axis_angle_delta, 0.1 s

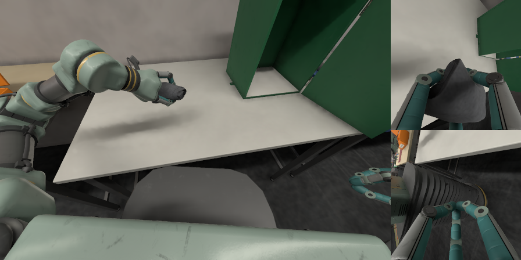R 212 -398 940, 13 76 -64, -10 -63 -77, 0, tips 0 -7 146, 7 4 147, -6 5 147. L 484 112 988, 58 -46 -67, 52 -42 74, 21, tips 0 23 146, 14 -8 146, -14 -8 146. Base. Head 3 52. Camera 98 4 1277, 61 3 -79, 5 -100 0

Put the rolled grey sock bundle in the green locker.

right position: 0.0 -0.1 -0.1; rotation: 0.96 0.28 -0.01 0.1; gripper: 0.0; thumb: 0.0 0.4 -0.2; index: -0.5 -0.3 -0.3; middle: 0.5 -0.2 -0.3
left position: 0.0 -0.1 0.0; rotation: 1.00 0.07 0.06 0.1; gripper: 2.0; thumb: 0.0 -0.1 0.0; index: 0.0 0.0 0.0; middle: 0.1 0.1 0.0
base: 0.0 -0.4 0.1
